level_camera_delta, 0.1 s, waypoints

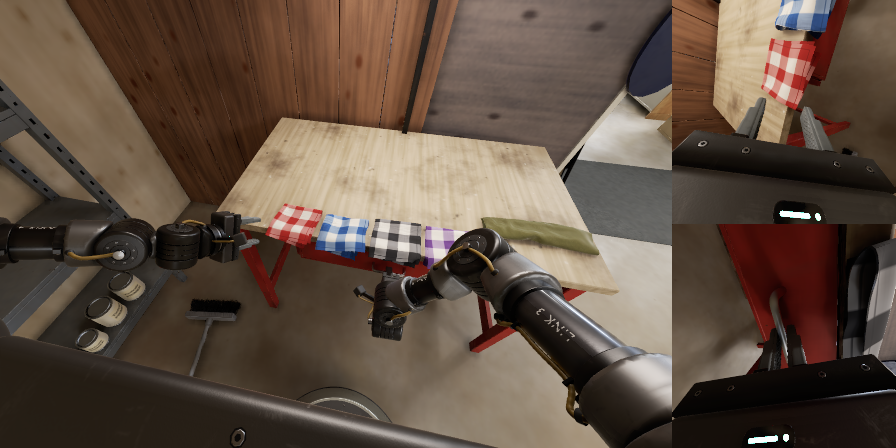R 169 733 401, 20 39 90, 8 -92 38, 10. L -218 537 420, 42 62 66, -14 77 -63, 50. Base. Camera 1457, 0 77 64, 100 0 0

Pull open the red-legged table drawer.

R497500487500499500490 L500500499499500500500 B500500501
